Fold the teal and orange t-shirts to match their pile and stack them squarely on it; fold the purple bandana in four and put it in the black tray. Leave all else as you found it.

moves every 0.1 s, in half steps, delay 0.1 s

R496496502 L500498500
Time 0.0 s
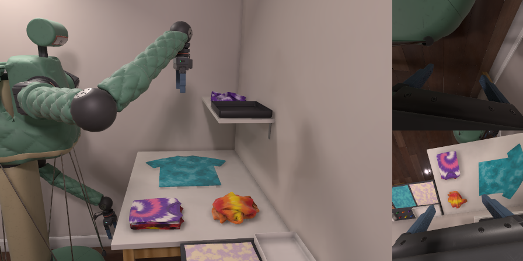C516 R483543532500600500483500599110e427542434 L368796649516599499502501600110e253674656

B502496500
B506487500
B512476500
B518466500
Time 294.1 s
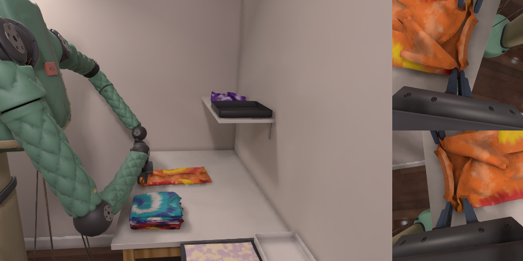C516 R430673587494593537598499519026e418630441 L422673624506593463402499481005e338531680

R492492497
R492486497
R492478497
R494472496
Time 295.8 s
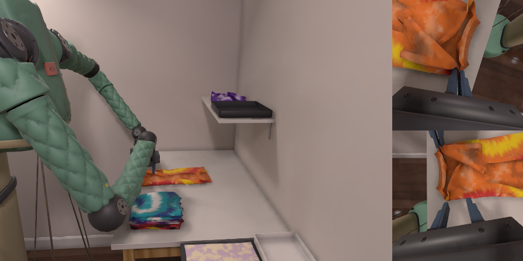C516 R443658582494595532593494536040e433623440 L422673624506593463402499481005e338531680

R560490499491468491500e564460527
R556492500493468488500e560458525
R556492498493468488500e558456526
R556492498491468489500e554456528
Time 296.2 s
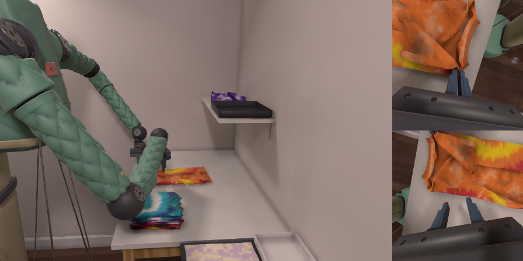C516 R456656582495597525581490558040e446614443 L422673624506593463402499481005e338530680

R556494500491466489500e551456532
R556494502491466489500e549456532
R556494504493468488500e545456533
R556496504493468488500e541458533
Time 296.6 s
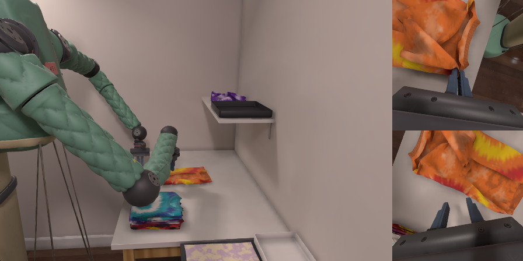C516 R469656583498598517563488577040e456605448 L422673624506593463402499481005e338531680

R557496506491468489500
R557498508491468489500
R555500510493468488500
R557502510493468488500
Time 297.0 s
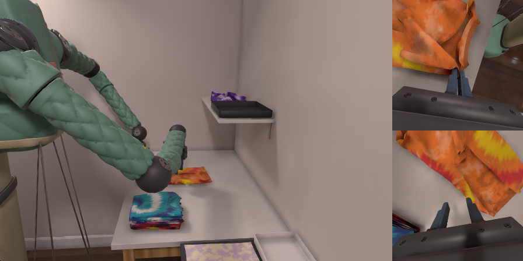C516 R482657585503599511541489591040e465596453 L422673624506593463402499481005e338530680

R557504512493468488500
R555508516493468488500e514466551
R558510518491468489500e508468558
R558512522491468487500
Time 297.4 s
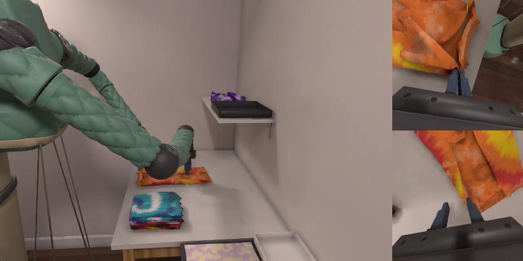C516 R495659589509599506517492598040e469588461 L422673624506593463402499481005e338530680

R554512522493470488500
R548510518493474490500
R539508515495478490500
R529504512497482492500
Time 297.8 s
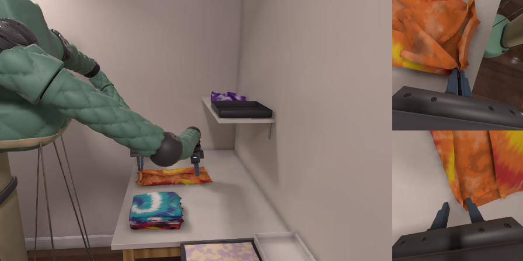C516 R506662594515599503496497600040e471582470 L422673624506593463402499481005e338530680

R519502507498488494500
R510498501
R502496500500498500500
hold
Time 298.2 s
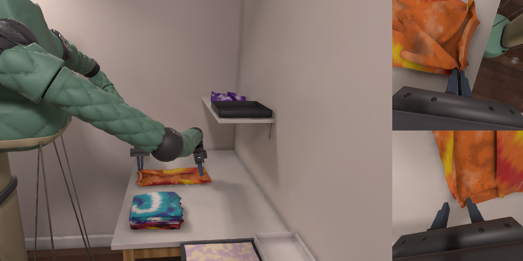C516 R508663595517598503490499599040e471580472 L422673624506593463402499481005e338530680

hold
R500504498
R500512498
R502520500
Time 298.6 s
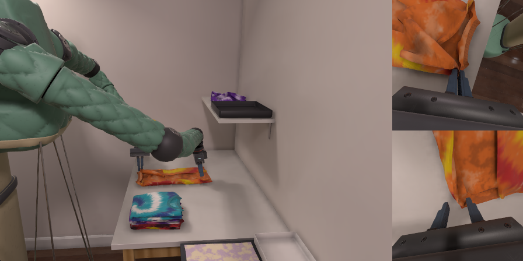C516 R509665595517598503490499599040e471580473 L422673624506593463402499481005e338530680

R504526500
R504528498
R504528498
R502522498
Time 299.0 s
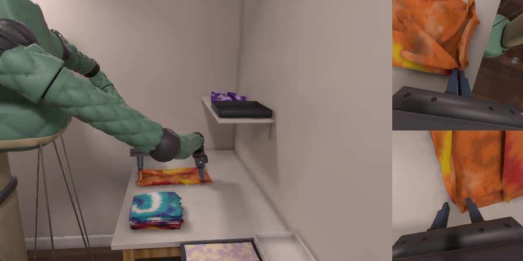C516 R510671596517598503490499599040e468582476 L422673624506593463402499481005e338530680

R502516498
hold
hold
R498496496
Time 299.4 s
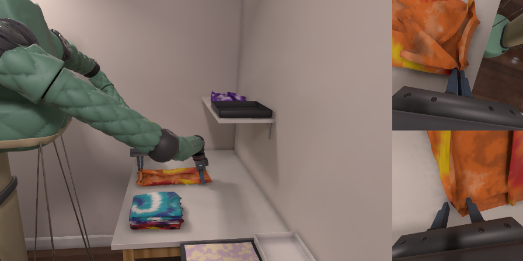C516 R510674596517598503490499599040e468582477 L422673624506593463402499481005e338530680

hold
hold
hold
R498496502500500500482
R498496504e482502527
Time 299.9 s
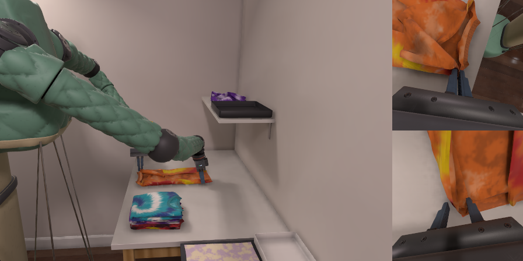C516 R510674596517598503490499599040e467582477 L422673624506593463402499481005e338530680

hold
hold
hold
hold
hold
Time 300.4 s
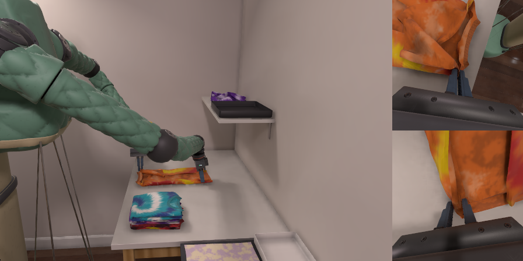C516 R510674597517598503490499599022e467583477 L422673624506593463402499481005e338530680

R496496500500500498490
R496496504500500498490
R496496502500500500490
R498496498500500500494
R500498498500500500494
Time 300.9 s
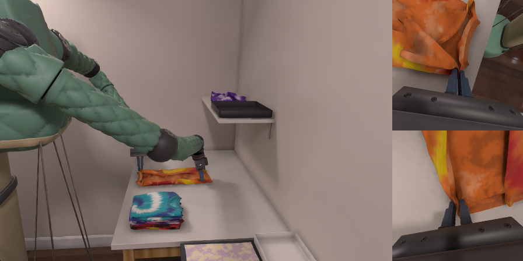C516 R510674597518598503490499599004e466583478 L422673624506593463402499481005e338530680

hold
hold
R498496496
hold
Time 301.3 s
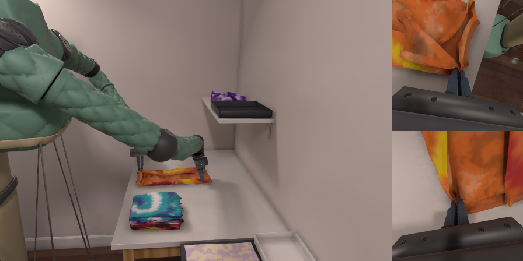C516 R510674597517598503490499599004e466583478 L422673624506593463402499481005e338530680

hold
R498496498
hold
R498492498
R498488498
R498486502
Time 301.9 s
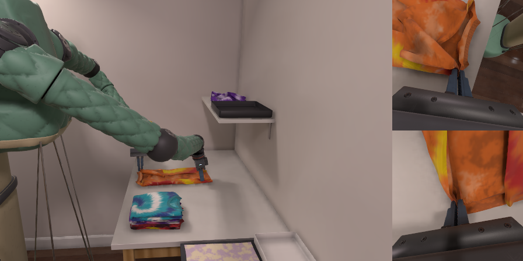C516 R510673597518598503490499599004e467583478 L422673624506593463402499481005e338530680

R497482508
R495480518
R494478527
R493482533
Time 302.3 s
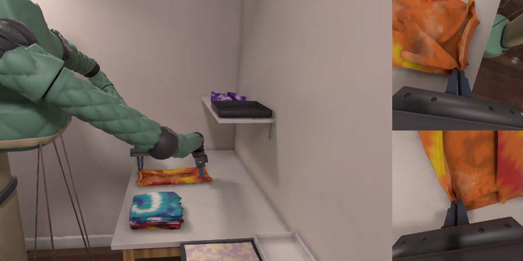C516 R510670602517598503490499599004e466581482 L422673624506593463402499481005e338530680

R493488533
R493496533
R494500529
R495504518
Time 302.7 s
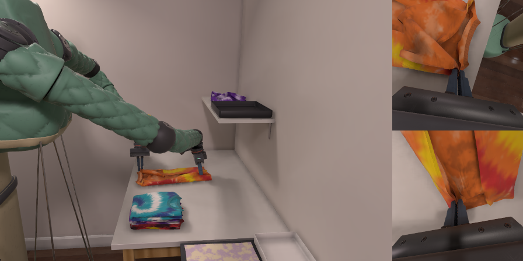C516 R508669609517598503490499599004e463578490 L422673624506593463402499481005e338530680

R497506508
R496506504502500500500
R498504500
hold
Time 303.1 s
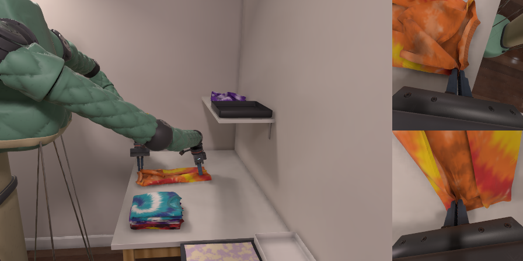C516 R508672611517598503490498599004e461578493 L422673624506593463402499481005e338530680

hold
hold
R498498498500500500511
R498500500
R496502500
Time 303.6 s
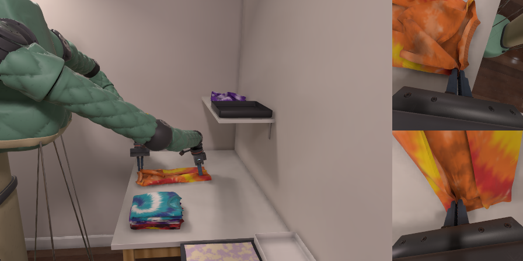C516 R508672611517598503490499599010e460578494 L422673624506593463402499481005e338530680

R496500502
R496498506
R495496510
R493494513
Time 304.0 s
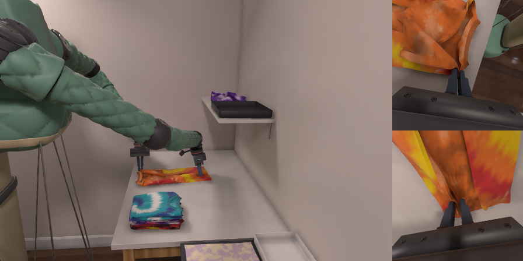C516 R508673613517598503490499599015e459578497 L422673624506593463402499481005e338530680

R495494512
R497494508
R496496504
hold
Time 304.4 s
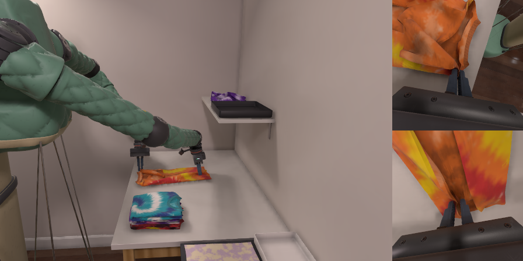C516 R507673616517598503490499599015e457577500 L422673624506593463402499481005e338530680

hold
hold
hold
R498480496
R496464496
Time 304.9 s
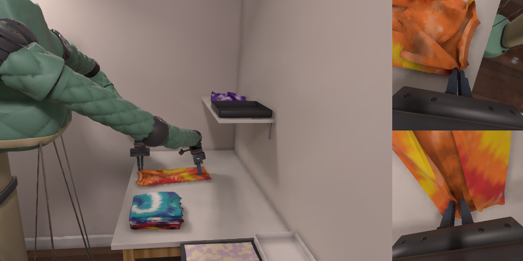C516 R507672616517598503490499599015e458576499 L422673624506593463402499481005e338530680

R493450492500502500500e504492502
R485444487502506502500
R468444470504512504500
R450450456505520508500
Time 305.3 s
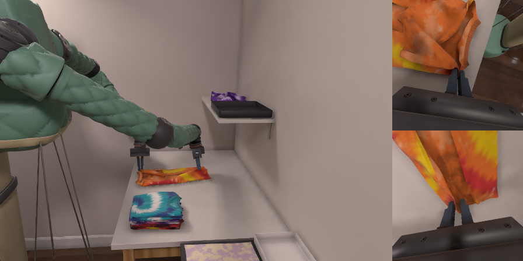C516 R504661613516599504494497600015e464577490 L422673624506593463402499481005e338530680

R444468450507526510500
R444486456507530512500
R447496460507532512500e487542463
R449498464507532512500e481542465
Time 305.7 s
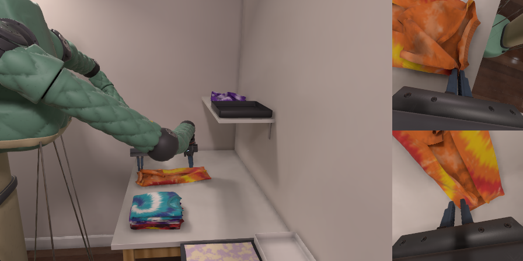C516 R492657604510599506516492598015e467584475 L422673624506593463402499481005e338530680

R449498464509532513500
R451496466509532511500
R447498466507532512500
R448496470507532512500
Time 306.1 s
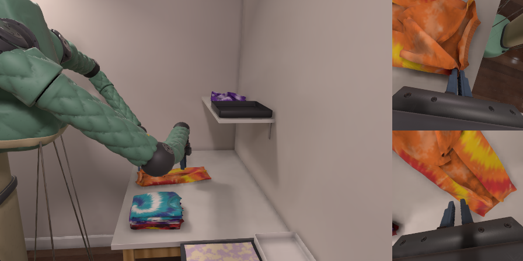C516 R482657596504599511540488591015e464593464 L422673624506593463402499481005e338530680

R448496472509532511500e468544474
R446496478509532511500
R442498482507532512500
R441498487507532512500
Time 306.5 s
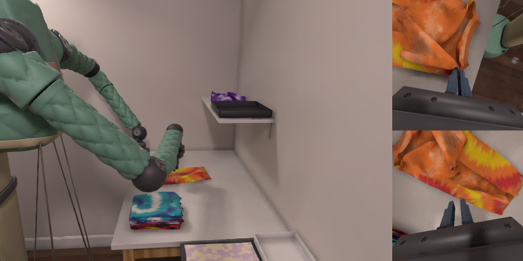C516 R470656592499599517562488577015e457603456 L422673624506593463402499481005e338530680

R439502489509530511500
R441506489509530511500
R439508489509532511500e447544488
R437510491509532511500e441546491
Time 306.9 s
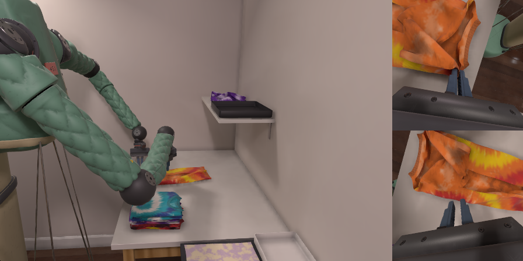C516 R457658590495597524580490560015e447612450 L422673624506593463402499481005e338530680

R433514491507532512500e441544489
R433518489507530510500e441540489
R435520489509530509500e437540485
R435520489509530509500e433538485
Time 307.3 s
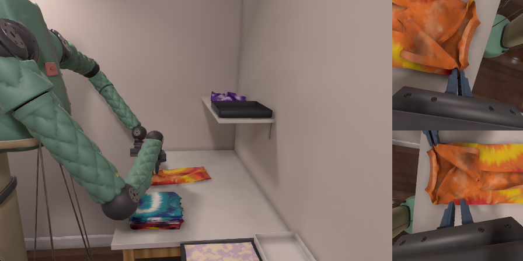C516 R443662588493595531592494539015e434622445 L422673624506593463402499481005e338531680

R443518490507528510500
R453514492507522508500
R461512493504516506500
R474506496502512504500
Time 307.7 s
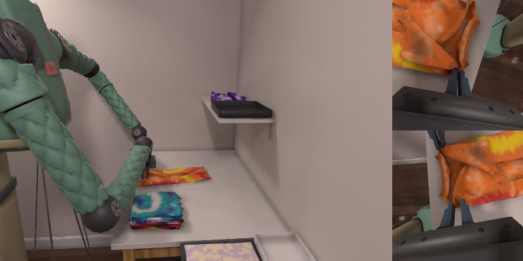C516 R432666586494593536598498522015e422628441 L421673624506593463402499481005e338531680

R486504497
hold
hold
R498496496502500500500
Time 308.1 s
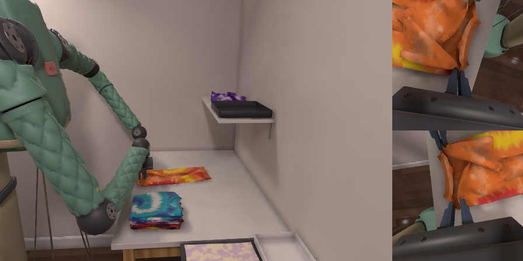C516 R431667586494593537598499519015e420629441 L422673624506593463402499481005e338531680

hold
R498498498500500500500
R498498498500500500523
R496500498
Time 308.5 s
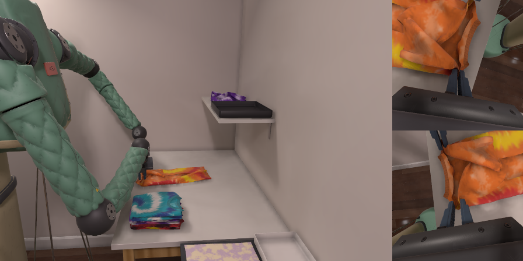C516 R431667586494593537598499519015e420629440 L422673624506593463402499481005e338531680

R494502496
R492504497
R492508497
R494512496
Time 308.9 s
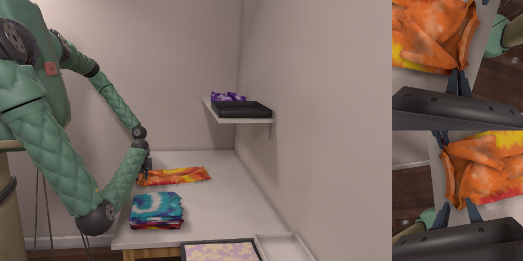C516 R429668586494593537598499519038e419629440 L422673624506593463402499481005e338531680

R498516498
R498518498
R498518498
R498516498
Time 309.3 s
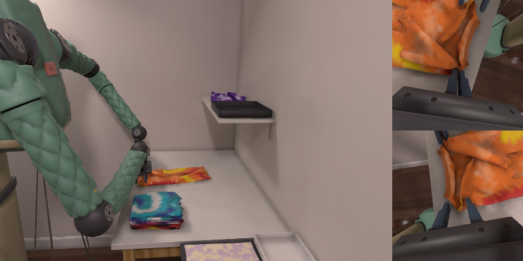C516 R429673586494593537598499519038e418630440 L422673624506593463402499481005e338531680

R500514498
R500510498
R498508498
Re495502510
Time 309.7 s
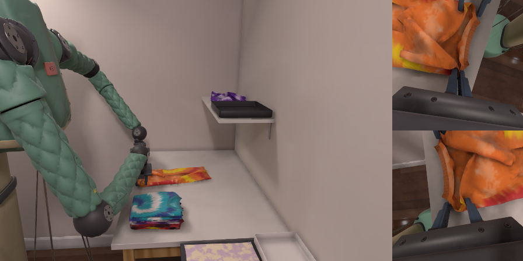C516 R429675586494593537598499519038e418630440 L422673624506593463402499481005e338531680

hold
hold
hold
R504500498500500500490
R508500499500500500490
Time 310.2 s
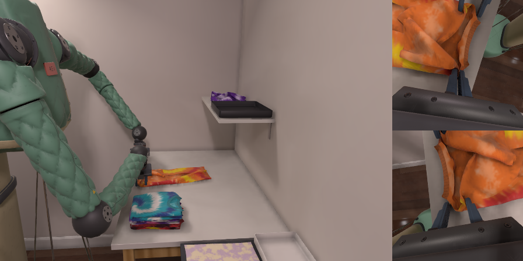C516 R429675586494593537598499519038e417630440 L422673624506593463402499481005e338531680

R508500499500500502490
R502500498498500502490
R500502498500500500490
R498502498500500500500
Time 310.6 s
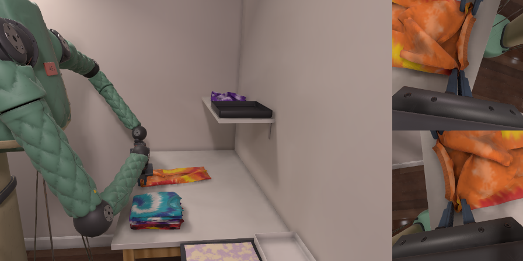C516 R431675586494593537598499519018e418630440 L422673624506593463402499481005e338531680

hold
hold
R502502498500500500491
R504502498500500500491
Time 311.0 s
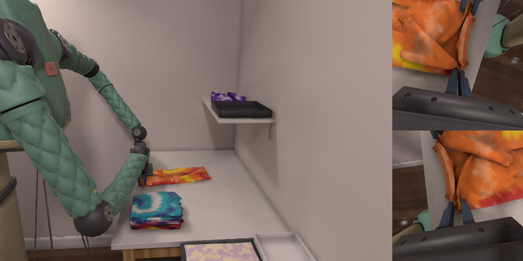C516 R431675586494593537598499519008e418630440 L422673624506593463402499481005e338531680

R504502498
R502502498500500500495
hold
hold
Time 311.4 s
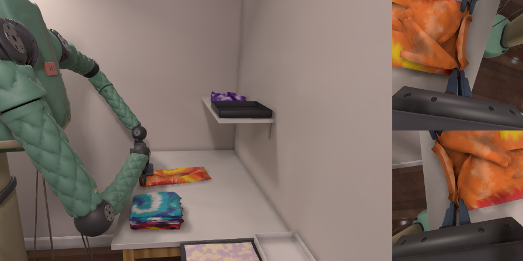C516 R431675586494593537598499519007e419630440 L422673624506593463402499481005e338531680

hold
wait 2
R500494498 L498490498
R500484498 L500480498
R502474498 L502472498
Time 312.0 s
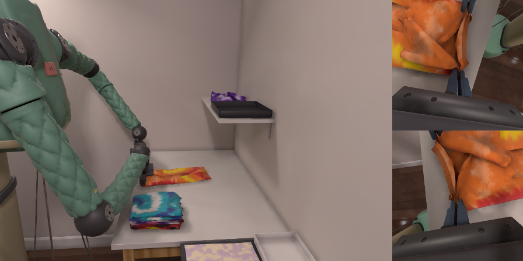C516 R431675586494593537598498519004e419630440 L422672624506593463402499481005e338530680

R502464498500500502500 L502464498
R506454500 L508456499
R512448501e514492521 L514450501
R520444502498500502500 L520448500500500502500
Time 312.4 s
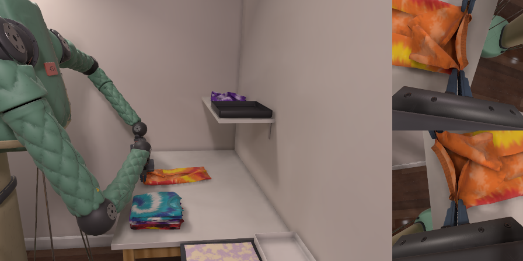C516 R433667586493593537598499519004e422628441 L423664624506593463402499481005e336525681

R524448504 L524452502
R529450506500500502500 L528454504500500502500
R531454506500500502500 L535456505500500502500
R537456505500500504500 L539460505500500504500
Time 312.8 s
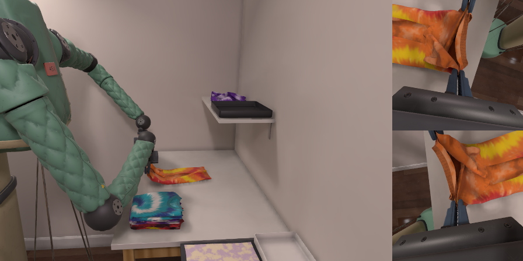C516 R439656588492593537598501519004e427626444 L429654625505593463402498481005e336522681

R543460507e526482528 L540464505498500504500
R547464508500500504500e526482530 L549466506498500504500
R547468508498500504500e528480530 L549470510500500504500
R551472508498500504500e530478530 L553474510500500504500
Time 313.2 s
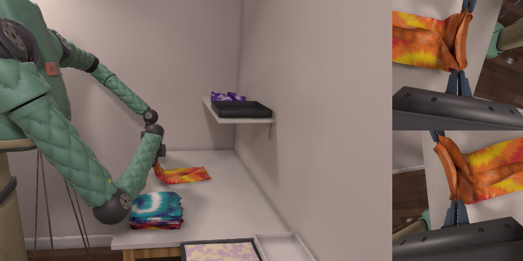C516 R448649590489592536598504519004e433622448 L439647627502593462402494481005e340525681

R555472510e533474532 L557478510500500504500
R557480510500500504500e530474530 L559484509500498504500
R559484509500498504500e531474532 L563486509500498504500e552536494
R561490509500500504500e529474534 L563490511500500504500
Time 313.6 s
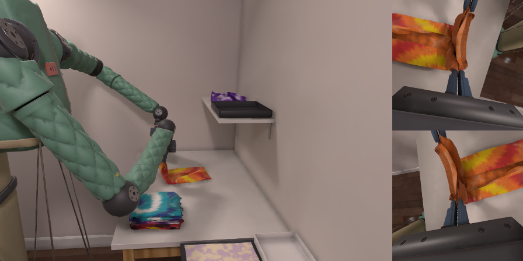C516 R461644593486592536598507520004e439617452 L452644630499592462402491480005e348530680

R561492511500500504500e529472536 L563494511500500506500
R561496511498500506500e529470538 L563498511498500506500
R561500509e529470538 L563502511498500504500
R563504511500500504500e527470538 L563506511500498504500
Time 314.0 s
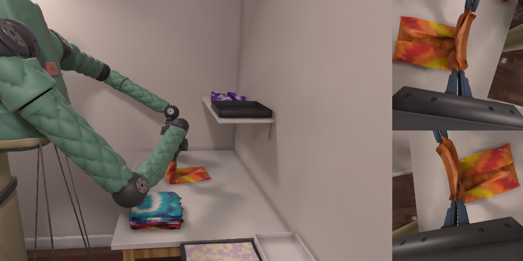C516 R475644595482592535597511520004e445612458 L466643633495592461403486481005e359538678

R561506511500500504500e525470542 L563510509500498504500
R559510509500500504500e523468542 L563512509500500504500
R559512509500500504500e523466544 L563514511500500504500
R559514509500500504500e522464546 L559516511500500506500
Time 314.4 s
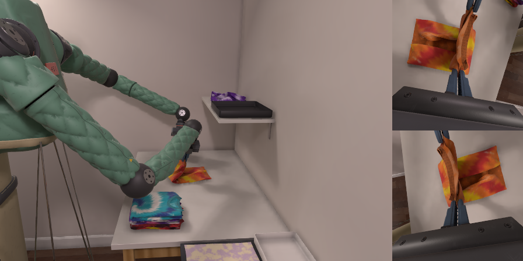C516 R488646598479591534597515520004e450606464 L481647636492591460404483480005e371546674

R555518510500500504500e522464550 L557518510
R553520508498500504500e520462551 L555520510502500504500
R549522508e518462553 L553522510500498504500
R545522509500500502500e516460553 L547524508500498504500
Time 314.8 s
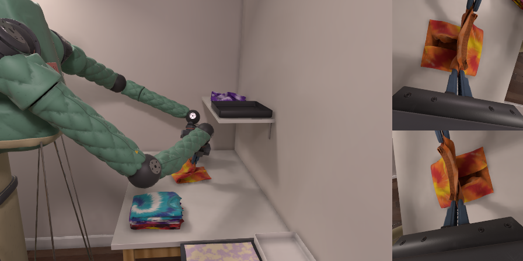C516 R501651601475591534596519520004e453600471 L494651639488591460404479480005e384553668

R542524505500500502500e514460555 L541526507
R539526505500500502500 L540526505502500502500
R534526503500500502500 L537526505500500502500
R528528504500500502500 L530526504500500502500
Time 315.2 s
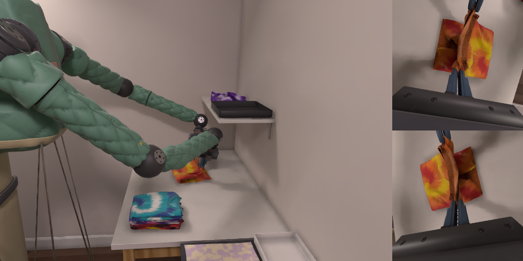C516 R510658603473590533596521521004e456595479 L503658641486590460405477479005e394558662

R526528504 L524528504
R518528503500500500500 L520530502502500502500
R514528499500500500500 L516528501
R510524497 L510524499500500500500
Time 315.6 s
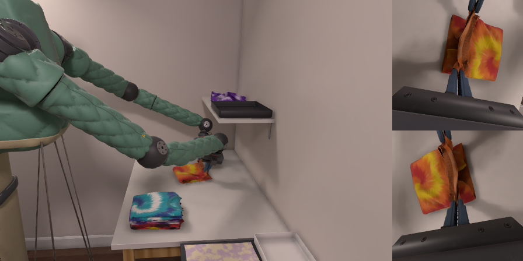C516 R516665604472590533595522521004e456590485 L509665642485590459405475479005e401563657

R504518498500500500500 L504520500500500500500
R500512496 L500514500
R498508496 L500508498
hold
